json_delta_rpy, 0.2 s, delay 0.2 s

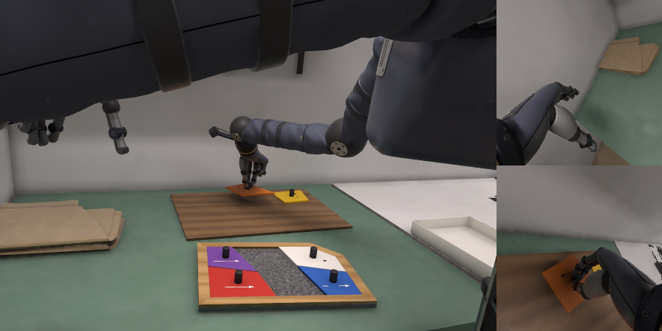R 461 -629 66, 1 -1 -100, -13 -99 1, 8, tips 15 37 124, 24 60 125, 6 60 125, -10 40 59, -21 40 53. L 503 76 329, 0 0 -100, -100 0 0, 96, tips 15 12 123, 21 -106 124, 4 -106 125, -13 -107 122, -28 -104 102. Base. Camera 143 520 456, 26 -93 -27, -96 -29 7

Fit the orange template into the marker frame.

{"right": {"position": {"x": 0.6, "y": 0.2, "z": 3.0}, "grip": 0.00, "ring": {"ring_x": -0.4, "ring_y": 0.8, "ring_z": -1.0}}}
